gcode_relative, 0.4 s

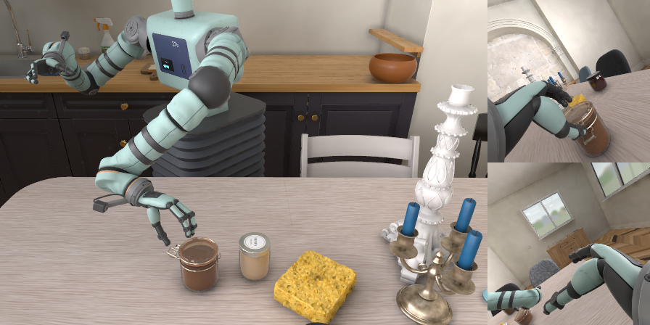R 467 -40 344, -5 98 -20, 100 6 6, 81, tips 13 -10 103, 18 89 104, 3 90 105. L 473 503 108, 0 60 -80, 42 -72 -55, 49, tips 13 -8 105, 18 -70 105, 3 -70 105. Camera 807 1040 606, -62 -63 -47, -71 70 0

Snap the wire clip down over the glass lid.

T1 G91 G1 X0.5 Y-0.8 Z-0.2
T2 G91 G1 X4.7 Y-6.9 Z-22.4 A0.6 B5.4 C2.9 S48.6
